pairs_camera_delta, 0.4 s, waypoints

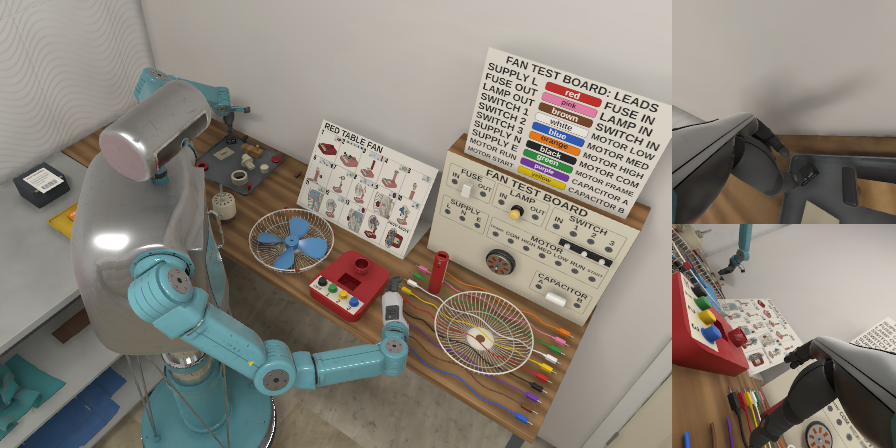R 163 213 1467, 29 4 96, -9 -99 7, 96, tips 15 -12 123, 21 106 124, 4 106 125. L -396 -357 2044, -2 70 71, 20 70 -69, 15, tips 15 -26 125, 15 -68 125, 7 -43 74. Base. Camera 1281, 2 -70 -71

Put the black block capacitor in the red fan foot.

R: position x=+0 y=+0 z=+0 thumb thumb_x=+0 thumb_y=+0 thumb_z=+0 index index_x=+0 index_y=+0 index_z=+0 | L: position x=-1 y=+25 z=+24 rotation rx=+0.0 ry=+0.0 rz=+0.1 grip=+1 thumb thumb_x=+0 thumb_y=+0 thumb_z=+0 index index_x=+0 index_y=-1 index_z=+0 middle middle_x=+0 middle_y=+0 middle_z=+0
